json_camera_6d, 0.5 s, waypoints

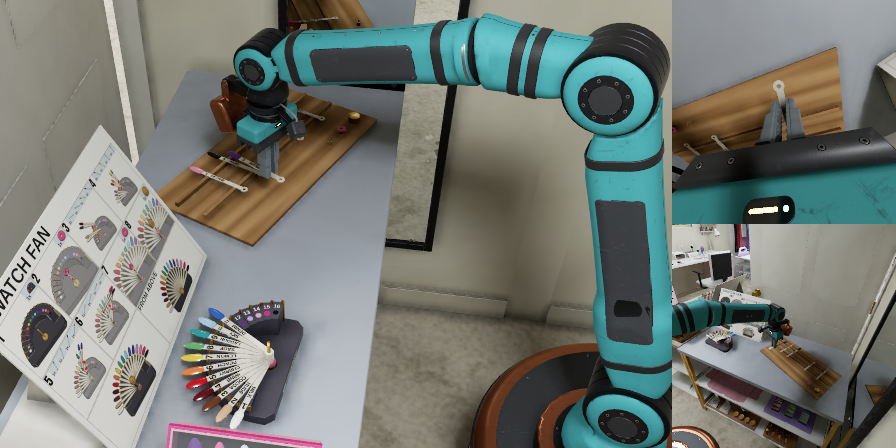R -123 -101 1427, -4 75 67, -60 52 -61, 8. Camera 1729, 3 -75 -66
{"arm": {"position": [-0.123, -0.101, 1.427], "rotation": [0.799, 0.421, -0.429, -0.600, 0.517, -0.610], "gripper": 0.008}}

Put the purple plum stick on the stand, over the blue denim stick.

{"arm": {"position": [-0.119, 0.041, 1.266], "rotation": [0.674, 0.506, -0.538, -0.738, 0.426, -0.524], "gripper": 0.000}}
